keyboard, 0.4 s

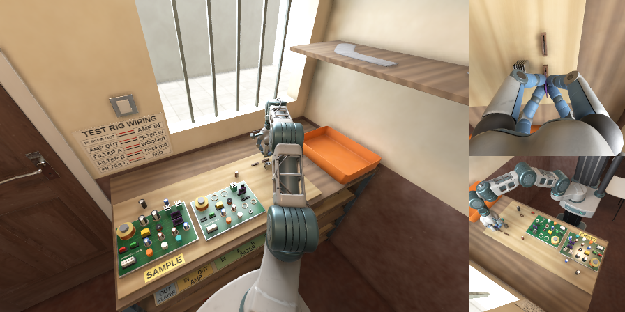R 172 644 771, -1 100 0, 34 0 94, 11, tips 0 -16 157, 12 0 157, 0 15 157, -16 0 157. Base. Camera 714, 0 65 76, 100 0 0

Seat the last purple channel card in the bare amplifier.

> f10 s1 i1 j1 x11
